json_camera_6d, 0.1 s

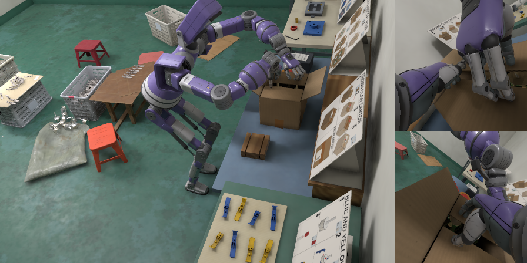R 397 -264 1863, 15 73 67, 37 -67 64, 58, tips 15 12 124, 24 85 125, 6 85 125, -10 41 66. L 507 -276 1876, 26 84 47, -41 -34 85, 0, tips 64 -95 80, 23 -80 105, 5 -84 111, -13 -78 105. Base. Camera 1326, -14 -73 -67
{"right": {"position": [0.397, -0.264, 1.863], "rotation": [-0.917, -0.154, 0.367, 0.370, -0.669, 0.645], "gripper": 0.058, "thumb": [0.015, 0.012, 0.124], "index": [0.024, 0.085, 0.125], "middle": [0.006, 0.085, 0.125], "ring": [-0.010, 0.041, 0.066]}, "left": {"position": [0.507, -0.276, 1.876], "rotation": [-0.873, 0.414, -0.259, -0.412, -0.339, 0.845], "gripper": 0.000, "thumb": [0.064, -0.095, 0.080], "index": [0.023, -0.080, 0.105], "middle": [0.005, -0.084, 0.111], "ring": [-0.013, -0.078, 0.105]}, "base": [0.000, 0.000, 0.000]}

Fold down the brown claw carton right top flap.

{"right": {"position": [0.398, -0.262, 1.864], "rotation": [-0.917, -0.156, 0.366, 0.371, -0.670, 0.643], "gripper": 0.059, "thumb": [0.016, 0.012, 0.124], "index": [0.024, 0.085, 0.125], "middle": [0.006, 0.087, 0.126], "ring": [-0.010, 0.041, 0.066]}, "left": {"position": [0.509, -0.282, 1.874], "rotation": [-0.872, 0.414, -0.260, -0.413, -0.339, 0.845], "gripper": 0.000, "thumb": [0.064, -0.095, 0.080], "index": [0.023, -0.081, 0.105], "middle": [0.005, -0.084, 0.111], "ring": [-0.013, -0.078, 0.105]}, "base": [0.000, 0.000, 0.000]}
